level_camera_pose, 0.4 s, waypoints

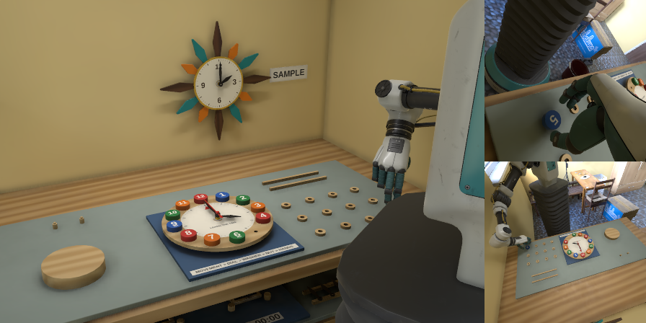R 361 529 1112, -1 100 0, -41 -1 -91, 45, tips 15 17 124, 24 77 126, 6 77 125, -10 41 66, -21 39 59. Base. Camera 590, 0 37 93, 100 0 0
R590632528499600500459499409045t500500500i500500500m500500500r500500500l500500500 B500500500

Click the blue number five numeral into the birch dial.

R591635528500600500460500408045
